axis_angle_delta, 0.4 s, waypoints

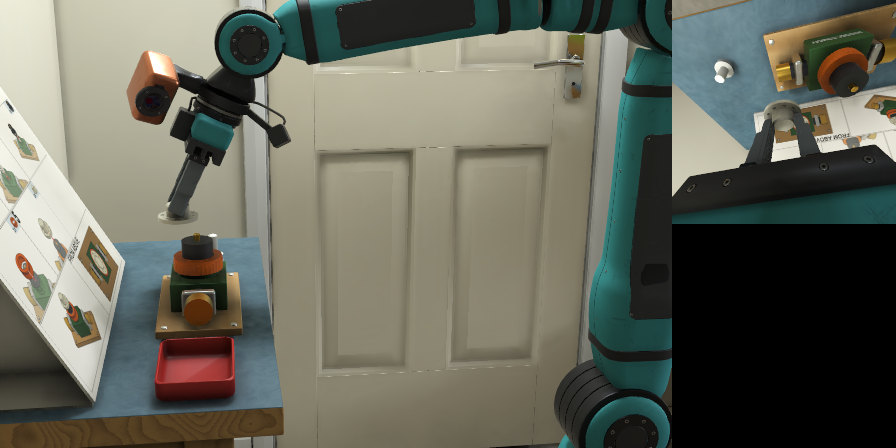R 649 177 993, 41 14 -90, -32 95 1, 28. Camera 245 1360 1344, 16 -94 -30, -99 -16 0

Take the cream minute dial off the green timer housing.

position: 3.5 -5.7 -6.5; rotation: -0.09 -0.02 -1.00 7.1; gripper: 0.0
